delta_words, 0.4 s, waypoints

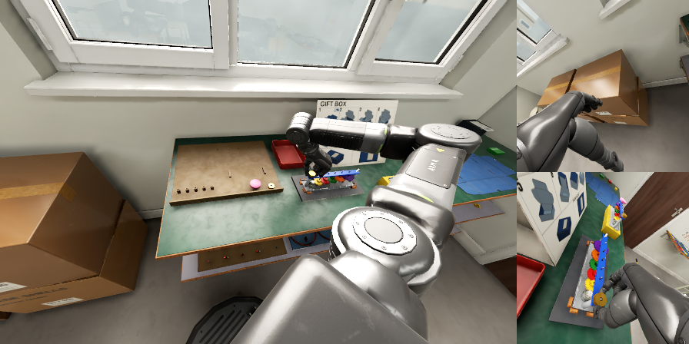R 255 462 443, 0 100 0, 100 0 -4, 11, tips 14 29 124, 15 64 125, 6 45 63, -10 42 56, -22 42 51. L -446 310 15, 0 100 0, 71 0 -70, 96, tips 15 12 123, 21 -106 124, 4 -106 125, -13 -107 122, -28 -104 102. Base. Head -46 41. Camera 558, 8 73 68, 99 -10 0

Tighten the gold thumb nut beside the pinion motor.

R up 5 away 1 ccw 31 open 3t500499500i501502500m500499500r500499500l501500501 L away 1 B500500500
